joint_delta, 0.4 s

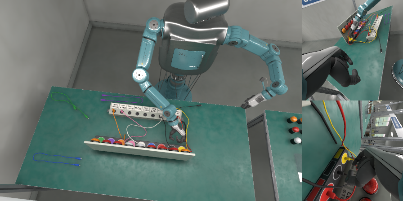R joints 66 14 -80 66 32 -32 -20, 652 -26 98, 66 -20 -72, 26 96 -3, 10, tips 18 29 106, 18 65 108, 7 43 74. L joints -9 68 18 105 101 -74 -30, 370 398 189, -17 -20 -96, -77 64 0, 10, tips 18 -29 106, 18 -64 107, 7 -44 75. Torso joints 353. Base. Camera 925 -192 1293, -42 -1 -91, -11 99 3

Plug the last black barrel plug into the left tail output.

R572527504546745416433499t500501500i500500500m500500500 L500500499500500500500499t500500501i500500500m500500500
